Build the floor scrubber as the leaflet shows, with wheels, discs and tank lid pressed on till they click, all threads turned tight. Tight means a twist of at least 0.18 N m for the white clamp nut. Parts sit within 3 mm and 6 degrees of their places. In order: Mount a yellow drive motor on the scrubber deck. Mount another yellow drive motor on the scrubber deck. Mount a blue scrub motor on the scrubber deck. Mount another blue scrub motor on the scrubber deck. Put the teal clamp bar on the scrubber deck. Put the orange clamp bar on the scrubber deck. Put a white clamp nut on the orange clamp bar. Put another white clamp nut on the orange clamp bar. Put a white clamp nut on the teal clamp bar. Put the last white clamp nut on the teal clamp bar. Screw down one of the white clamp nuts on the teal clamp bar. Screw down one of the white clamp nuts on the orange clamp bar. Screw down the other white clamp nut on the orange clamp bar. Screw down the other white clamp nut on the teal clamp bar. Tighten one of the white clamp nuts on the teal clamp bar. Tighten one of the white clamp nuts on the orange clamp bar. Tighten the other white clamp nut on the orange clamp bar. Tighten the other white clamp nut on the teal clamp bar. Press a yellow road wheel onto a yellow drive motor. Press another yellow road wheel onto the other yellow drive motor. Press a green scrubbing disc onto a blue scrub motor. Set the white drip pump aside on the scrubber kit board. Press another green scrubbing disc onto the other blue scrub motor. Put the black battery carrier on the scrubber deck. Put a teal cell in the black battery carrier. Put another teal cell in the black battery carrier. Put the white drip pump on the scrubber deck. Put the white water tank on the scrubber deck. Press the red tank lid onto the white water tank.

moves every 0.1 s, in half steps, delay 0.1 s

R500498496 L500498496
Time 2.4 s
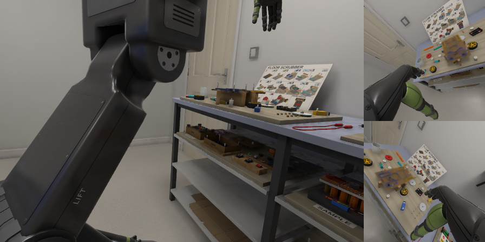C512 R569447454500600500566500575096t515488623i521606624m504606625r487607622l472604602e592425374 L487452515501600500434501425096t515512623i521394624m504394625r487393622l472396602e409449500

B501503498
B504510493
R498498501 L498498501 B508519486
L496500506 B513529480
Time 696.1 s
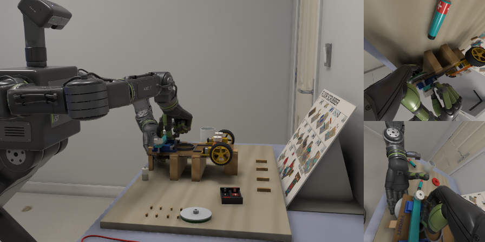C511 R493576564500600501549500587000t517540605i519550606m507545564r490542557l478541552e445531475 L487573571532459415493409541096t515520619i521388621m504387622r487387618l472389598e448548688

R496488502t501506497i501495497m500500497r500501498l500501498 L478496554t500495503i500504502m500504502r500504502l500504503
R498490499t501501500i501499500m500501497r500501498 L480496546500500500500t500495502m500501500
R500490496m500500501r500500501l501499501 L482494543t500498501m500503502
R499486495t500500499i501500500m500499504r500499503l501498503 L482476547500502496500t500495501i500503501m500501500
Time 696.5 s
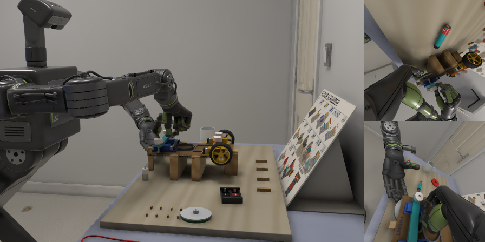C511 R493574564500600500549500587000t517540606i520551607m507546561r490543555l478543550e445530475 L483573583532459415493409541096t515512623i521394624m504392624r487393621l472395602e431553697

R497484494t500501499i500500499m500499505r500498503 L479454552501502494500t500501500i500501500m500501501
R495484493m500499504r500499503l500499502 L477444544504506486500
R494484490l500500502 L478448518509518468500
R496484484i500499500 L482454494514528452500i500499500
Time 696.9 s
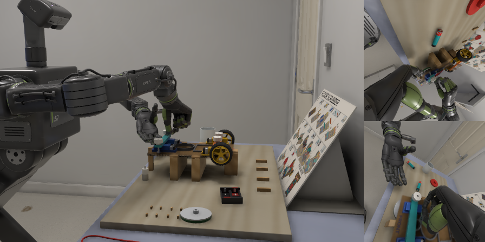C511 R493571563500600500549500587000t517539606i520551607m507544567r490542559l478540553e445529475 L478564593525459412488409539096t515512623i521395624m504393625r487393622l472395602e419544703

R496484479m500500501 L488464481516532445500
R494484478i500498500 L490474478516532445500
R495486476 L489478480516532445500
R493488475 L488480481516530445500
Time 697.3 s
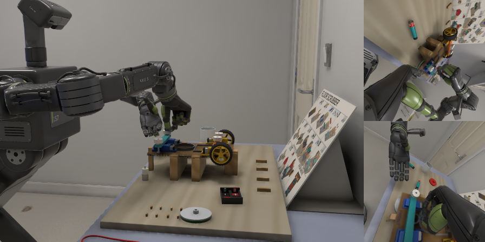C511 R492568559500600500549500587000t517539606i520551607m507544568r490542560l478541555e443528472 L474558589488467406460415535096t515512623i521394624m504394626r487393622l472395602e421546702

R493488475 L488484484515530446500e530528485
R492488474 L490486485515532446500e532526484
R493490473 L493488489518532446500
R494492474 L497490494518530446500
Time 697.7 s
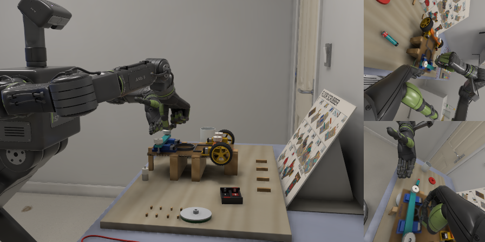C511 R491566554500600500549500587000t517539606i520551607m507544568r490542560l478541555e440528469 L471556587457490411437432538096t515512623i521394624m504394626r487393622l472395602e427553699

R494492474t501502499 L500494496518530446500
R492490474 L503494499518530446500
R492490474 L506494501519530447500
R494492474 L511496504521530448500
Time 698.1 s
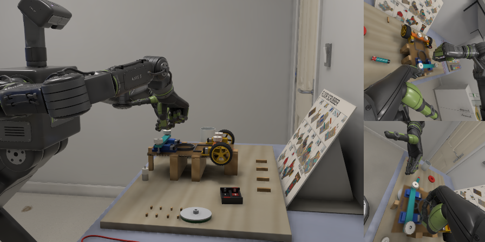C511 R490565548500600500549500587000t517539606i520551607m507544568r490542560l478541555e437528465 L471556587440523423423456547096t515512623i521394624m504394626r487393622l472395602e434557694

R495492476e484494484 L517496507522528446500
R494494478 L522494510522528446500
R493492480 L525492512524528447500
R493492480 L532490516526526448500
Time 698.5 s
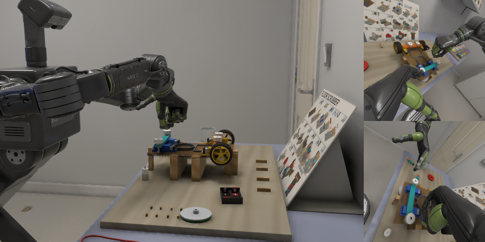C511 R489563543500600500549500587000t517539606i520551607m507544568r490542560l478541555e434527462 L475557590442558443422479559096t515512623i521394624m504394626r487393622l472395602e443558689

R494494483i500498499 L537486519527526449500
R496494484 L540482523530526448500
R496494486 L545476526532524449500
R496496486 L547470530532522449500
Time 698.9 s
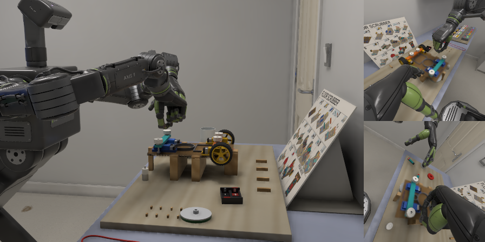C511 R489562540500600500549500587000t517539606i520551607m507544568r490542560l478541555e431527460 L485555595462587468430495571096t515512623i521394624m504394626r487393622l472395602e451554683

R497496489 L551464532533522450500
R496496491 L546464531533520455500e520454489
R496496491 L538468526527516465500
R495496493 L524478518518510476500
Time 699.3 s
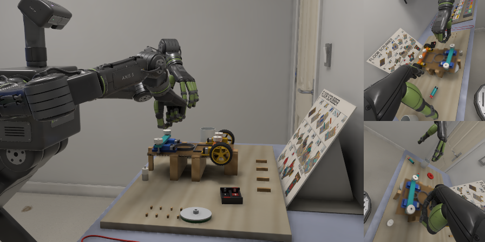C511 R488562537500600500549500587000t517539606i520551607m507544568r490542560l478541555e430527459 L497548603493600494441500580096t515512623i521394624m504394626r487393622l472395602e457546679

L512488507
L502496501502500497500
Ri500499499 L497498501
hold
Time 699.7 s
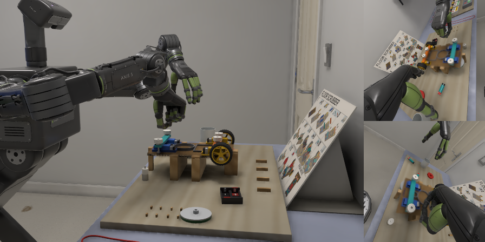C511 R488562537500600500549500587000t517539606i520551607m507544568r490542560l478541555e430527458 L500546605500600500443500582096t515512623i521394624m504394626r487393622l472395602e459543678

hold
L497498498
R497498501
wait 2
R492500498502512501500
R486504496503526502500t500498501i500503501m500500501r500499501l501499501
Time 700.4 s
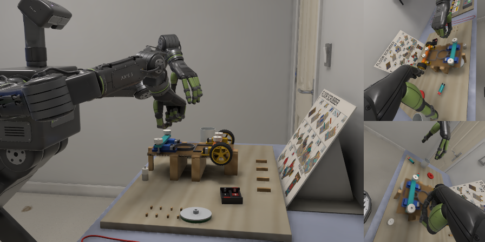C511 R488562537500600500549500587000t517539606i519551607m507544568r490542560l478541555e430527458 L500546605500600500443500582096t515512623i521394624m504394626r487393622l472395602e459543678

R479506492503542502500t499489503i498514502m500500502r500499503l500500502
R473508491503552502500t497481502i497524500r500498504l500500502
R468508491506556501500t497481500i497522499m500500505l500500502
R468510491505560503500t499487499r500500502l500500502
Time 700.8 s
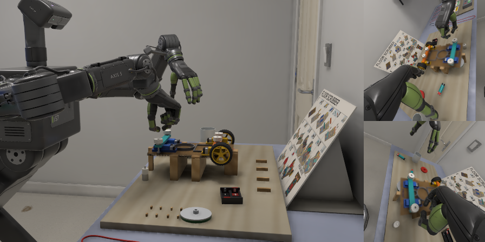C511 R484563536499600503572499570010t516529608i518565609m507544570r490540563l478540556e425526455 L500546605500600500443500582096t515512623i521394624m504394626r487393622l472395602e459543678

R471510490505562503500t501494499r500500502e487484495
R471512490505560503500e492484498
R470512492505558503500r500500501l501499501
R472516493505554503500l501499501
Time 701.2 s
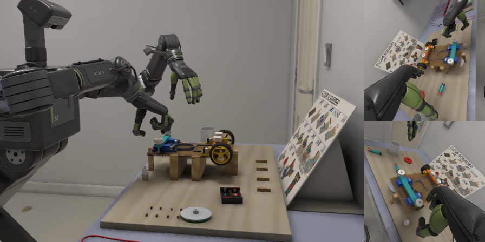C511 R478566534500600508595498532029t516516607i516578607m507544574r490540566l478540558e421523452 L500546605500600500443500582096t515512623i521394624m504394626r487393622l472395602e459543678

R473526494505552503500
R476536493505548503500
R481550493503536502500
R486562496501524503500
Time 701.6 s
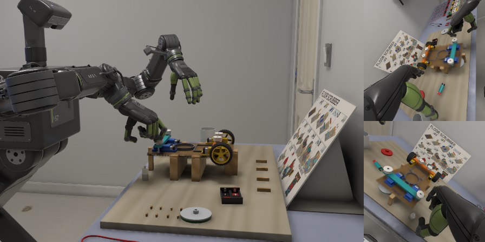C511 R473572533502599512600499494030t516516607i516578607m507544574r490540566l479539559e424524454 L500546605500600500443500582096t515512623i521394624m504394626r487393622l472395602e459543678

R490564497499514502500e517528510
R496554500e510522503
R497530501
R497510501
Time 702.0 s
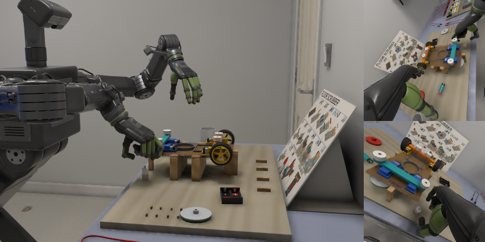C511 R471585532502599512598500482030t516516607i516578607m507544574r490540566l479539559e427530456 L500546605500600500443500582096t515512623i521394624m504394626r487393622l472395602e459543678

hold
hold
R502510501t500505499i500495500
R506520501
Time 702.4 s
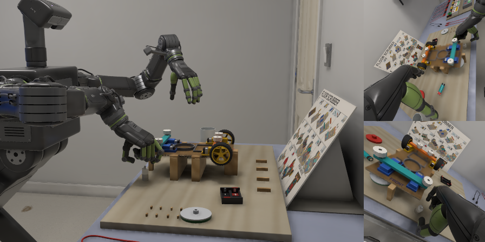C511 R471586533502599512598500482029t516516607i516577607m507544574r490540566l479539559e427531456 L500546605500600500443500582096t515512623i521394624m504394626r487393622l472395602e459543678

R503524502t501505500i501495500
R501524503i501495500
R501522503t501502500i501495500
R499520502i500495500
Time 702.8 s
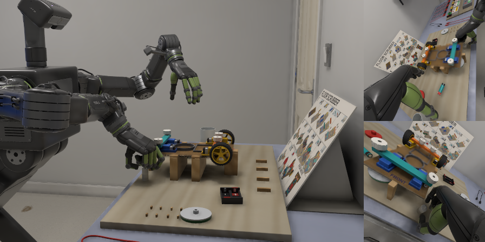C511 R472592533502599512598500482020t517522607i517570607m507544574r490540566l479539559e428534456 L500546605500600500443500582096t515512623i521394624m504394626r487393622l472395602e459543678

R497512501t500502500i500495500
Rt500503500i500496500
Rt500504500i500495500
Rt500504500i500495500
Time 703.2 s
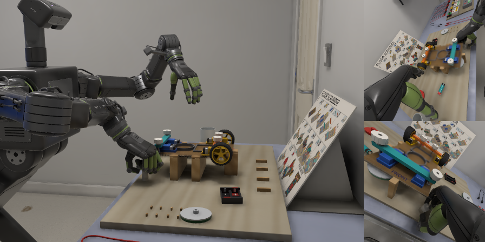C511 R472594534502599512598500482014t517525606i518565607m507544574r490540566l479539559e429536457 L500546605500600500443500582096t515512623i521394624m504394626r487393622l472395602e459543678

Rt501504500i501495500
Rt501504500i501495500
Rt500502500i500500501
Rt500501499i500498499
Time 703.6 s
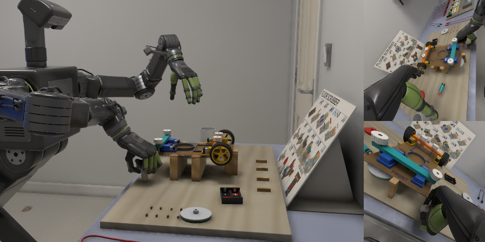C511 R472594534502599512598500482008t518529607i518560608m507544574r490540566l479539559e429536457 L500546605500600500443500582096t515512623i521394624m504394626r487393622l472395602e459543678

Rt500504498i501495497m500500497r500500497l500500498
Rt500506497i501492495
Rm500500497r500500497l501500497
Rt501506498i502490496m500500497r500500497
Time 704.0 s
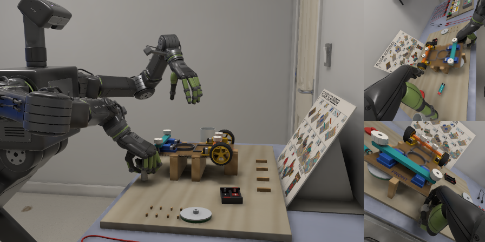C511 R472594534502599512598500482006t518531606i518560608m507544571r490540563l479539557e429536457 L500546605500600500443500582096t515512623i521394624m504394626r487393622l472395602e459543678

Ri502490495m500500497r500500497l501501498
Rm500500497r500500497l500500498
Rt500506497m500500497r500500497l500500498
R500492500
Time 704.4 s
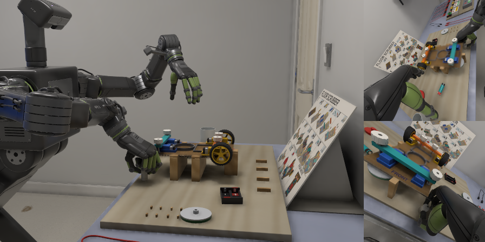C511 R472594534502599512598500482006t518531606i518560609m507544568r490540560l479540554e429536457 L500546605500600500443500582096t515512623i521394624m504394626r487393622l472395602e459543678

R501464498m500500497r500501498l500501498
R508440493
R538444474e482468487
R569466452m500501498r499501499l500501499e477480484
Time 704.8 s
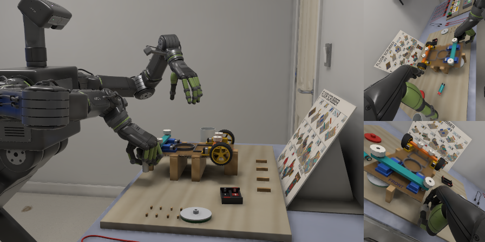C511 R474586532502599512598500483006t518532606i518560609m507544564r491540558l479541552e428532456 L500546605500600500443500582096t515512623i521394624m504394626r487393622l472395602e459543678

R586494439e478500483
R590516436503500499500e487512490
R589524438r500501499e494512494
R582524441
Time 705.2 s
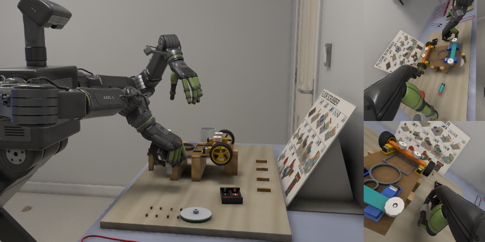C511 R493586519502599513598501482006t518532606i518560609m507545563r490541557l478542552e424531453 L500546605500600500443500582096t515512623i521394624m504394626r487393622l472395602e459543678

R565528455
R546528469
R521518484t499505497r500501499l500500499
hold
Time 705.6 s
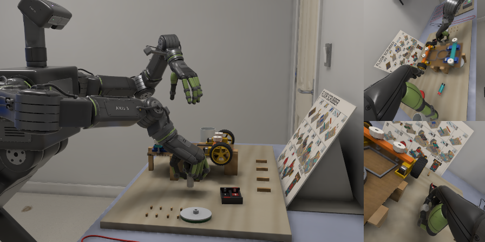C511 R506592511502599513598501482006t518532606i518560609m507545563r490542556l478542551e425534454 L500546605500600500443500582096t515512623i521394624m504394626r487393622l472395602e459543678

R498498499
hold
hold
R497502501
R497506501
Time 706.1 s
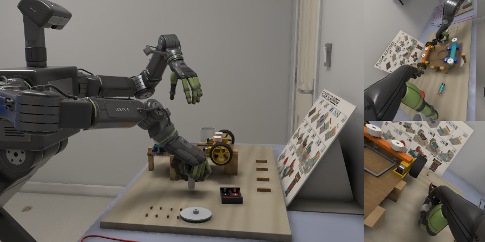C511 R506592510502599513598500482006t518532606i518560609m507545563r490543556l478542551e425535454 L500546605500600500443500582096t515512623i521394624m504394626r487393622l472395602e459543678

R497508501
R499508502
R499508502
R498506499498500499500
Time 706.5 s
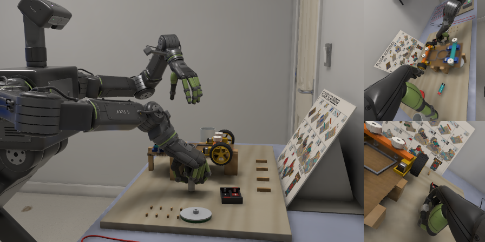C511 R506594511502599513598500482006t518532606i518560609m507545563r490543556l478542551e425536454 L500546605500600500443500582096t515512623i521394624m504394626r487393622l472395602e459543678

R498498499500500500500
hold
hold
hold
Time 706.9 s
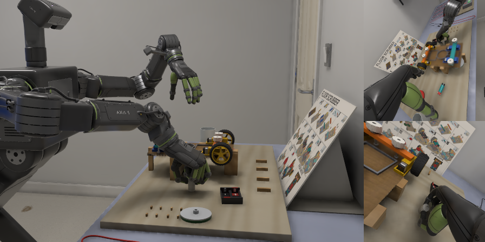C511 R506595511502599513598500482006t518532606i518561609m507545563r490543556l478542551e425536454 L500546605500600500443500582096t515512623i521394624m504394626r487393622l472395602e459543678

hold
Rt499505498i502489493
Rt499503499i501494497
R498496499t500501500i500499500
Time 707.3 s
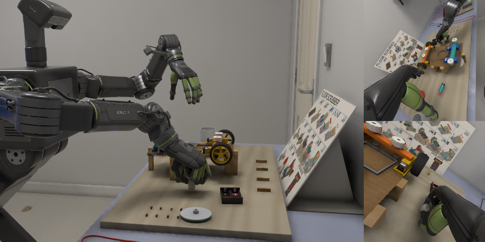C511 R506595511502599513598500482006t518532606i518561609m507545563r490543556l478542551e425536454 L500546605500600500443500582096t515512623i521394624m504394626r487393622l472395602e459543678

Rt500498500i500502500
R498496499t500495500i500504499
R498490499t499492500i499508499m500499502r500499502l500499501
R497474498i499507499m500499506r500499504l500499503
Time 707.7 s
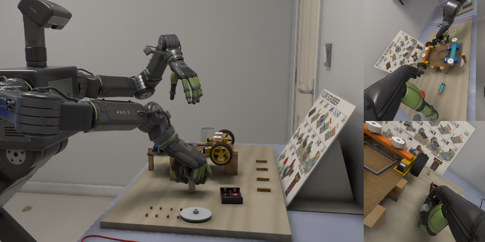C511 R506594510502599513598500482010t518529606i518563609m507545563r490543556l478542551e425536454 L500546605500600500443500582096t515512623i521394624m504394626r487393622l472395602e459543678

R497464498t500498500i500504500r500498507l501498506
R498464496t500501500m500500506r500499506
R498472496i500499500m499500506l500500502
Rr500500502l500500502
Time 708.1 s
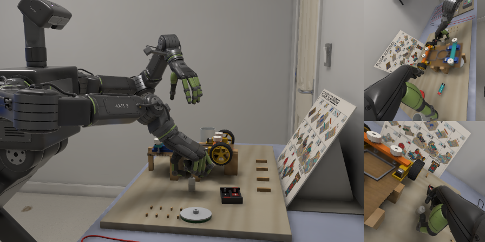C511 R506588510502599513598500482018t517524607i517570608m507544569r490540562l479539556e425533454 L500546605500600500443500582096t515512623i521394624m504394626r487393622l472395602e459543678

Rm500500503r500500502
Rr500500502
Rr500500502l501500502
R497488501
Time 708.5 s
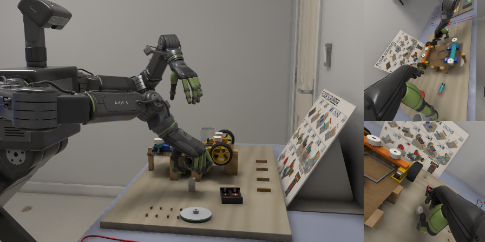C511 R506587510502599513598500482016t517525607i517569608m506544574r490540565l478539558e424533453 L500546605500600500443500582096t515512623i521394624m504394626r487393622l472395602e459543678

R497470501
R498464499
R498478499
hold
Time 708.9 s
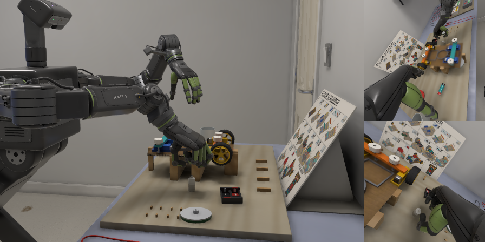C511 R506582510502599513598500482016t517525607i517569608m506544574r490540566l479539559e424531453 L500546605500600500443500582096t515512623i521394624m504394626r487393622l472395602e459543678

hold
hold
B498493500
B495481500
R496496495 B491467500
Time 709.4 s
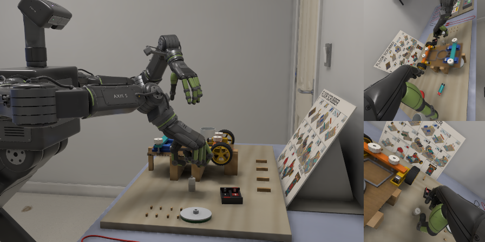C511 R506582509502599512598500482016t517525607i517569608m506544574r490540566l479539559e424531453 L500547604500600500443500582096t515512623i521394624m504394626r487393622l472395602e458543677

B488456500
R494498490 B486448500
B484443501
B484443501
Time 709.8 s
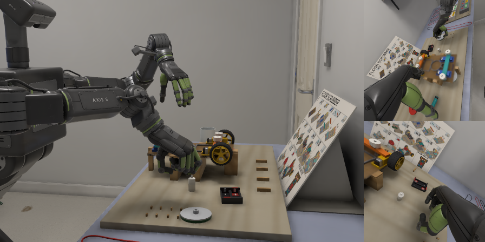C511 R496582489502599513598500482016t517525607i517569608m506544574r490540566l479539559e415531436 L490546584500600500443500582096t515512623i521394624m504394626r487393622l472395602e451543660

B486448500
B488457500
B491468500
B495482500
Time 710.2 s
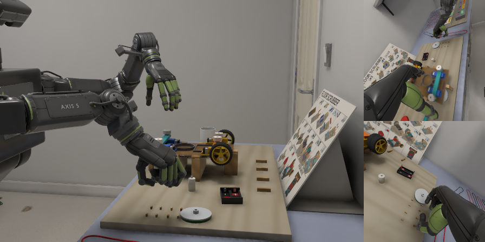C511 R487582469502599513598500483016t517525607i517569608m506544574r490540566l479539559e406531415 L480546564500600501443500582096t515512623i521394624m504394626r487393622l472395602e440543640

hold
hold
hold
hold
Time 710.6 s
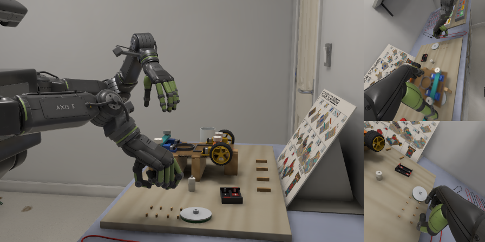C511 R486582468502599513598500483016t517525607i517569608m506544574r490540566l479539559e404531411 L480547563500600500443500582096t515512623i521394624m504394626r487393622l472395602e438543636

hold
hold
hold
hold
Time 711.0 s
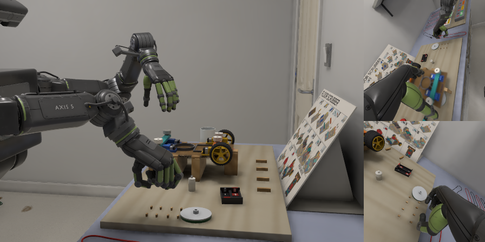C511 R485582467502599513598500482016t517525607i517569608m506544574r490540566l479539559e404531411 L479546562500600500443500582096t515512623i521394624m504394626r487393622l472395602e438543636

hold
hold
hold
Li499500500m500510501r500505501l500501500
Li496500500m500536491r500528499l501515506
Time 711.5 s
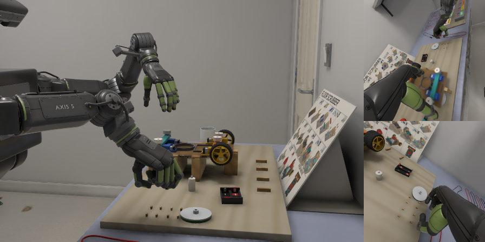C511 R486582467502599513598500482016t517525607i517569608m506544574r490540566l479539559e404531411 L480546563500600500443500582096t515512623i521394624m504394626r487393622l472396602e438543635

Li495500499m501555468r502560477l505546502
Lm502547455r503558452l507562477
Li498499500m502523465r500532449l505546454
Lr500508471l501517459
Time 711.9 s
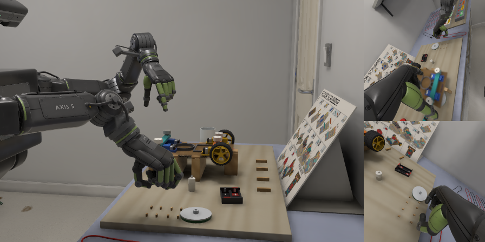C511 R486582467502599513598500482016t517525607i517569608m506544574r490540566l479539559e404531411 L480546563500600500443500582073t515512623i516395624m505453588r489459586l478455592e438543635

Lm500502493r501500493l500500479
Lm500501494r501500498l501500496
Lr501500498l501500498
Lr500499497
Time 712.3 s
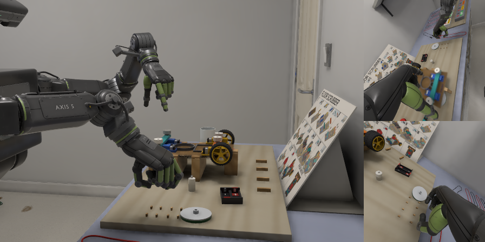C511 R486582467502599513598500482016t517525607i517569608m506544574r490540566l479539559e404531411 L480546563500600500443500582072t515512623i516394624m506456575r490461569l479462562e438543635

Lr500500498
Lr500499499
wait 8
R479476484498496499500 L508510466500494500500t500491502i499515502
R460452465496490500500 L518522429499488502500t500488501i499518498
R445432447496486500500 L526532399496486502500t500487501i500515496
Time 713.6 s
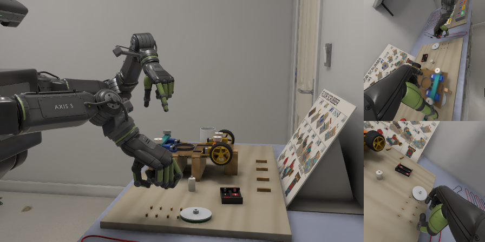C511 R484580466502599512599500484016t517525607i517569608m506544574r490540566l479539559e402530410 L480547560500600500441500581068t515510624i515398625m506457574r490460567l479461560e439543634

R436424442496482500500 L531536386496482502500t500490498i501513484
R431420439495480501500 L533540378497482501500t500490492i501511485
R431418439493480500500 L533540378497480501500t501488483i501509489
R432418442493482500500 L533540383496480502500t500490485i500503497
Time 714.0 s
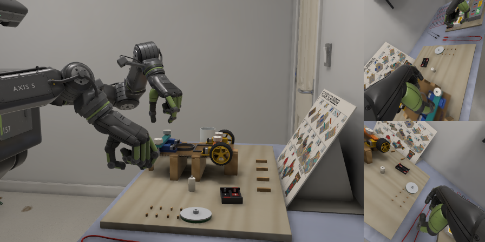C511 R471565454501600508600499496016t517525607i517569608m506544574r490540566l479539559e386527402 L487555536497600498432500573039t515494622i516422611m506457574r490460567l479461560e450546617

R432416442495482501500 L534542381495480501500t500492491
R434420443495482501500 L534540381496482500500t499500502i501504499r500500499l500499499
R437424445493482500500 L534540381496482500500t500499500i500501500
R449438457495486501500 L533540383496480500500t500500499i500502500e507500388
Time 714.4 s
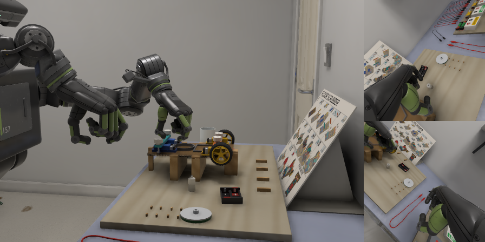C511 R457548440501600503600499509016t517525607i517569608m506544574r490540566l479539559e371526398 L494565510496600495422500563027t516483609i516426608m506457574r490460566l479461560e456549594

R463454472497490501500 L536542382495480501500t500495497i500504499m500500498r500500498l500500499e499494382
R481476489 L536540382495480501500t500492497i501508497m500500497r500500497l500500497e489492376
L533544387497480501500t501499498i500498500m500500501r500500501l500500501e480474378
R499496502 L527552405497484501500m500500502e475468395
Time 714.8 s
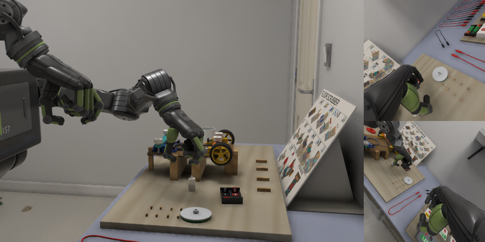C511 R449538433500600501599499517016t517525607i517569608m506544574r490540566l479539559e365526397 L501574484494599491414499551020t516479607i517431606m506457572r490460564l478461558e455548569

L523556428496488500500t500503500i499494502l500500502e472472417
L513560461497492498500e481492445
L507554488e489506475
L503534502498498499500
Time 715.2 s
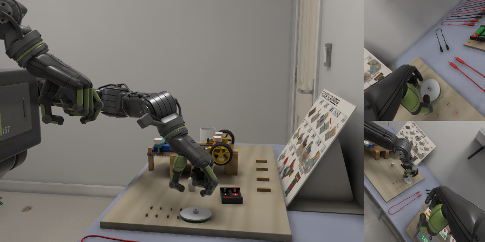C511 R449538433500600501599500517016t517525607i517569608m506544574r490540566l479539559e365526397 L506586467494599490410499544024t516481606i516426608m506457574r490460566l478461560e450543551

hold
hold
hold
hold
